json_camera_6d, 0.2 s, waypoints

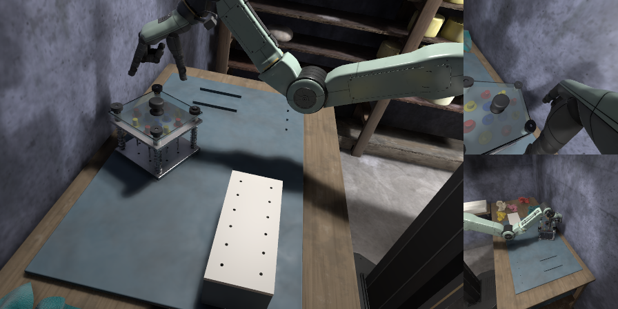R -201 -221 833, -19 75 64, -97 -3 -24, 81, tips 20 -13 147, 20 123 149, 8 52 89, -13 48 79. Base. Camera 1493, 12 -75 -66
{"arm": {"position": [-0.201, -0.221, 0.833], "rotation": [0.159, 0.663, -0.732, -0.970, -0.034, -0.242], "gripper": 0.081, "thumb": [0.020, -0.013, 0.147], "index": [0.020, 0.123, 0.149], "middle": [0.008, 0.052, 0.089], "ring": [-0.013, 0.048, 0.079]}, "base": [0.000, 0.000, 0.000]}

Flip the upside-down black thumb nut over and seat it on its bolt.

{"arm": {"position": [-0.198, -0.239, 0.817], "rotation": [0.159, 0.663, -0.732, -0.970, -0.034, -0.242], "gripper": 0.082, "thumb": [0.020, -0.013, 0.148], "index": [0.020, 0.125, 0.149], "middle": [0.008, 0.052, 0.089], "ring": [-0.013, 0.049, 0.079]}, "base": [0.000, 0.000, 0.000]}
